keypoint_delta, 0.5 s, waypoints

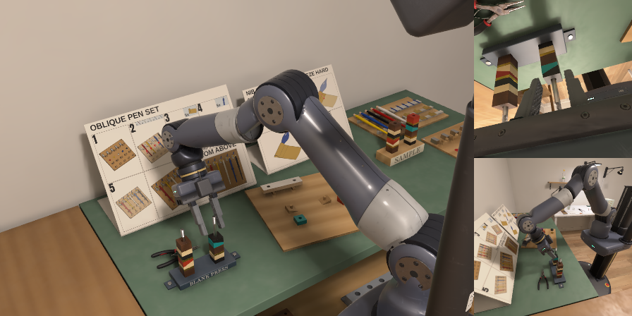R -93 773 962, 28 85 -45, 85 -1 53, 35. Base. Camera 876, -2 52 85, 100 4 0

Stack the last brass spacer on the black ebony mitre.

R572497555485500498491500488 B500500500
